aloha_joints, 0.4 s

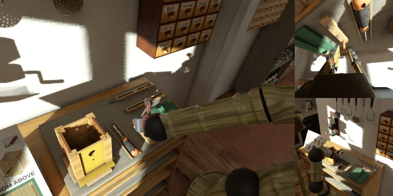R joints -20 -32 46 116 -63 43 -75, 485 -12 107, 55 -44 -71, 63 78 0, 32. Torso joints 29. Base. Camera 169 435 739, 41 -62 -67, -78 -62 10
[-0.352, -0.557, 0.803, 2.021, -1.103, 0.748, -1.310, 0.24, 0.029, 0.000, 0.000, 0.000]

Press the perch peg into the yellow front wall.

[-0.325, -0.536, 0.834, 2.004, -1.143, 0.715, -1.279, 0.24, 0.029, 0.000, 0.000, 0.000]
